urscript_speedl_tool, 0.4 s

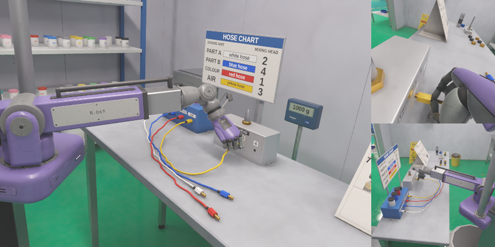R 211 439 1005, 30 92 27, 48 11 -87, 0, tips 14 38 103, 19 55 103, 7 33 70, -8 28 64, -17 31 56. Base. Camera 479, 2 33 94, 100 -6 0

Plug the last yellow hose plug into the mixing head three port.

speedl(in_tool([0.027, -0.004, 0.010, 0.00, 0.00, 0.00]), a=5)
rq_move(254)
set_thumb([0.000, 0.000, 0.000])
set_index([0.000, 0.000, 0.000])
set_middle([0.000, 0.000, 0.000])
set_ring([0.000, 0.000, 0.000])
set_little([0.000, 0.000, 0.000])
set_base([-0.001, 0.000, -0.001])
